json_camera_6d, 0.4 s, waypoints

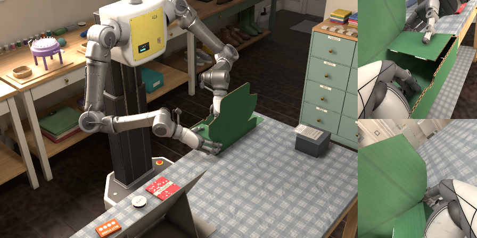R 144 80 1884, 76 -4 65, 51 65 -56, 104, tips 8 -13 131, 25 114 134, 6 116 134, -12 116 129. L 162 33 2045, -21 79 57, -20 -61 77, 75, tips 11 -3 134, 25 -94 136, 7 -94 133, -10 -87 130. Base. Camera 2059, -4 -84 -55
{"right": {"position": [0.144, 0.080, 1.884], "rotation": [0.405, -0.758, -0.511, 0.515, 0.651, -0.558], "gripper": 0.104, "thumb": [0.008, -0.013, 0.131], "index": [0.025, 0.114, 0.134], "middle": [0.006, 0.116, 0.134], "ring": [-0.012, 0.116, 0.129]}, "left": {"position": [0.162, 0.033, 2.045], "rotation": [-0.957, -0.049, -0.284, -0.197, -0.608, 0.769], "gripper": 0.075, "thumb": [0.011, -0.003, 0.134], "index": [0.025, -0.094, 0.136], "middle": [0.007, -0.094, 0.133], "ring": [-0.010, -0.087, 0.130]}, "base": [0.000, 0.000, 0.000]}

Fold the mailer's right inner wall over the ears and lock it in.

{"right": {"position": [0.137, 0.089, 1.875], "rotation": [0.533, -0.658, -0.532, 0.232, 0.718, -0.656], "gripper": 0.104, "thumb": [0.009, -0.008, 0.134], "index": [0.025, 0.110, 0.136], "middle": [0.006, 0.110, 0.136], "ring": [-0.012, 0.117, 0.129]}, "left": {"position": [0.163, 0.042, 2.057], "rotation": [-0.952, -0.057, -0.302, -0.200, -0.633, 0.748], "gripper": 0.075, "thumb": [0.011, -0.005, 0.134], "index": [0.024, -0.094, 0.136], "middle": [0.007, -0.096, 0.135], "ring": [-0.011, -0.090, 0.131]}, "base": [0.000, 0.000, 0.000]}
